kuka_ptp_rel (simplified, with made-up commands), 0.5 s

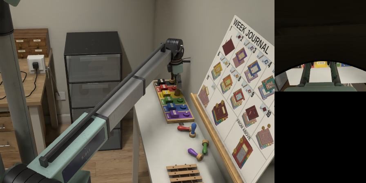R joints -68 95 254 255 -9 -89 53, 446 907 935, 18 4 -98, 27 -96 1, 32. Torso joints 588. Base. Camera 402 -551 1788, -10 84 -53, 99 14 3

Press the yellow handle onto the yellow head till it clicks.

PTP_REL {A1 0.10, A2 0.74, A3 0.8, A4 0.8, A5 0.44, A6 -0.94, A7 -0.20}
GRIP(35.9)
